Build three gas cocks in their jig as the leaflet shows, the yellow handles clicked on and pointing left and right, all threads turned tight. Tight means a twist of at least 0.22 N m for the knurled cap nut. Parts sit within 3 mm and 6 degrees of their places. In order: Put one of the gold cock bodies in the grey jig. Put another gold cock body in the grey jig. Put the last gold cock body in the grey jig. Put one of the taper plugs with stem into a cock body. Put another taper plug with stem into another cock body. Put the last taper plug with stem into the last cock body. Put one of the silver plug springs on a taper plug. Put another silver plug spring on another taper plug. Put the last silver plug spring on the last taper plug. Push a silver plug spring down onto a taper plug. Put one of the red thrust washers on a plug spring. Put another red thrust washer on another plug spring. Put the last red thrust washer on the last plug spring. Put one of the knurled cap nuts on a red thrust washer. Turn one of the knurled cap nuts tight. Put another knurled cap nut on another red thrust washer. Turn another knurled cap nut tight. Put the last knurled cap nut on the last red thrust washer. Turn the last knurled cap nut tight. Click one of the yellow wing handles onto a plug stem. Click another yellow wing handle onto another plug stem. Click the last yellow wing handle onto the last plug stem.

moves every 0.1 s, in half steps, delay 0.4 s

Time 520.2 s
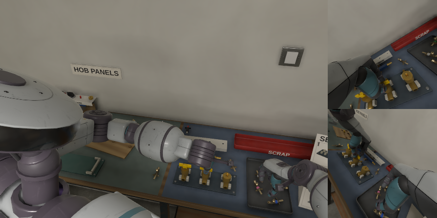C536 R596720416492599509482490598028t521524653i522591655m509554593e600622284 L540723442501600505484505401000t521455652i524429654m509444579e430675459

L499504502t501500500i500501500
L501502503t500501500i500499500
hold
L500502500t500500499i500500499
L498496499i500499500
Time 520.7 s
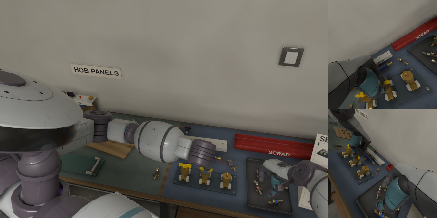C536 R597720416492599509482490598028t521524653i522591655m509554593e600622284 L540723442501600505484505401000t521455652i524428655m509444579e430675459

L494474504t500504500i499495500m500500501
L482452512t501507501i499493500m500499504e486472518
L451448530500502500500t501507501m500500506e452466532
L420460547500504500500t501504501m500501505e413472538
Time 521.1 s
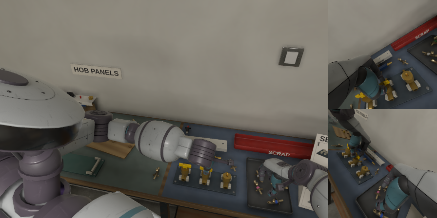C536 R597720416492599509482490598028t521524653i522591655m509554593e600622284 L540723443501600504484504401003t520458652i524426655m509444579e430675459

L400480560499506502500t500501500i500499500m500502508e385480537
L393494566499506502500m500501506e373480530
L393504566499506502500i500501500m500500506e367482523
L395502565e366478516
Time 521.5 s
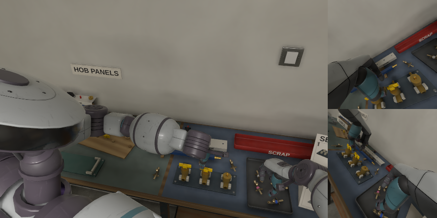C536 R597720416492599509482489598028t521524653i522591655m509554593e600622284 L534714447501600505483505402013t521464653i523419655m509444584e426671463

L396500563500504500500m500500502e366474510
L394500564500506500500e365470503
L392504564e366470495
L394502564497504501500e369466487
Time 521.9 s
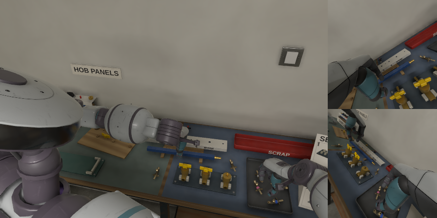C536 R597720417492599509482490598028t521524653i522591655m509554593e600622284 L511713460501600505478505402012t521464653i523419655m509446591e401666469

L395500565498506499500e370460479
L394502564500506500500e373460472
L394500564500504500500e378458465
L394500564500504500500e385454459
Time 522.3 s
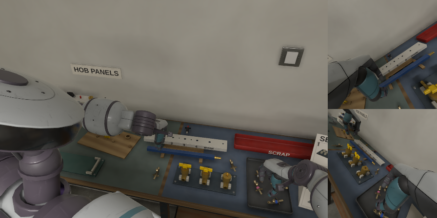C536 R597720416492599509482490598028t521524653i522591655m509554593e600622284 L489713473501600505475505403012t521464653i523420655m509446592e373661470

L394500564500506500500e391452455
L394502564e399454452
L394502564500504500500e406454451
L394500564500506500500e414452447
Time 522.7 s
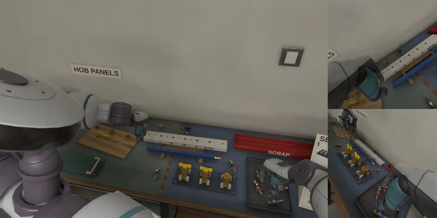C536 R597720416492599509482490598028t521524653i522591655m509554593e600622284 L467712486501600504472504404012t521464653i523420655m509446592e346652464

L394502563500506500500
L394502564500504500500
L398518560500504500500
L408534555500504500500
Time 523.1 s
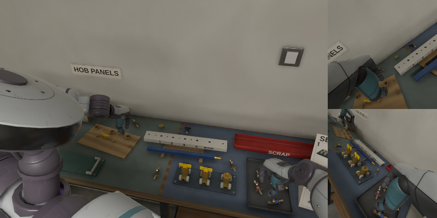C536 R597720416492599509482490598028t521524653i522591655m509554593e600622284 L445712499501600504468505405012t521464653i523420655m509446592e325642454

L439552538
L470558520500502500500
L493546506
L500526500
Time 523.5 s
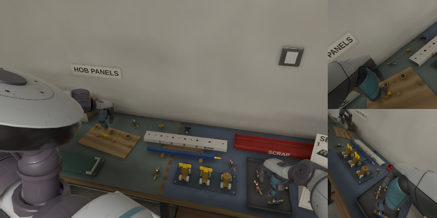C536 R597720416492599509482490598028t521524653i522591655m509554593e600622284 L423715512501600504464504407012t521464653i523420655m509446592e310634443

L503510499
hold
hold
hold
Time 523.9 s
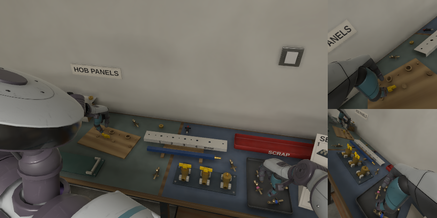C536 R597720417492599509482490598028t521524653i522591655m509554593e600622284 L417724516501600504463504407012t521464653i523420655m509446592e308634441

L499518497
L500536496
L500546496
L501542498500502500500
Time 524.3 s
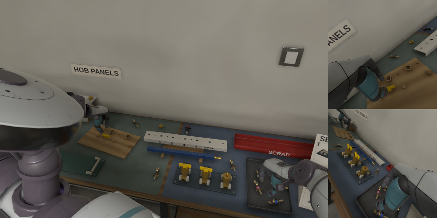C536 R597720416492599509482490598028t521524653i522591655m509554593e600622284 L417725516501600504463504407012t521464653i523420655m509446592e308634441

L501528498
L501516498
L500506500
hold
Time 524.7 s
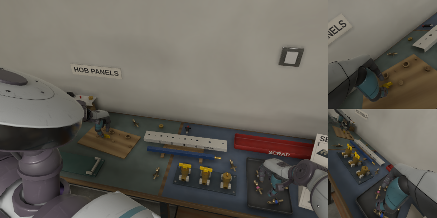C536 R597720416492599509482490598028t521524653i522591655m509554593e600622284 L417732515501600504463504407012t521464653i523420655m509446592e309636442

hold
hold
Lt500498500i500502500
Lt500496500i500504500
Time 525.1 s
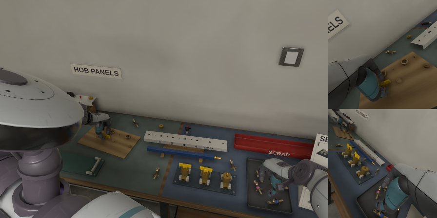C536 R597720416492599509482490598028t521524653i522591655m509554593e600622284 L417735515501600504463504407012t521464653i523420655m509446592e310638443

hold
Lt500497500i500504500
Lt500497500i501504500
Lt500497500i501504500
Lt500497500i501504500
Lt500497500i500504500
Lt500495499i500505498
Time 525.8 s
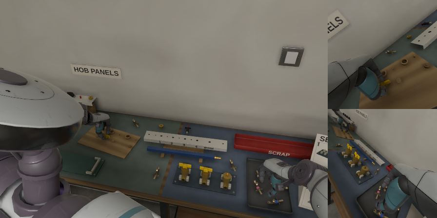C536 R597720416492599509482490598028t521524653i522591655m509554593e600622284 L417735515501600504462504407006t521461653i524424655m509446592e310638443

Lt501489497i502512496m500500496
L500500500t502483494i503517493
hold
Lt502482494i503517494m500500496
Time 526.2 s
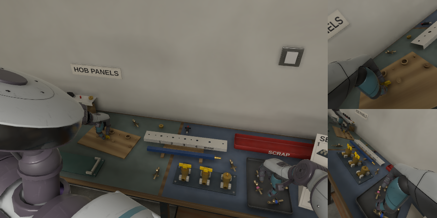C536 R597720416492599509482490598028t521524653i522591655m509554593e600622284 L417735515501600504462504407002t522459653i524427655m509446592e310638443

Lm500500496
L500496500m500500496
L500492500m500500496
L500476500
